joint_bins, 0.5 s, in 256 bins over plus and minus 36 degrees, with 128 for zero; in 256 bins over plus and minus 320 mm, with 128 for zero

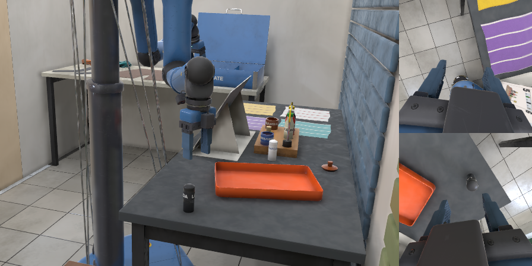R joints 100 -3 110 0 -107 -33, 24 -542 178, 0 0 -100, -92 -39 0, 60. L joints 31 2 121 2 -102 -5, 438 424 274, 31 15 -94, 43 -90 0, 68. Torso joints 841. Base. Camera -419 -1553 568, 39 87 -29, 92 -40 4

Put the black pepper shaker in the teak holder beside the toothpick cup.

133 127 102 128 154 127 155 128 128 128 128 128 128 185 128 128 128 128
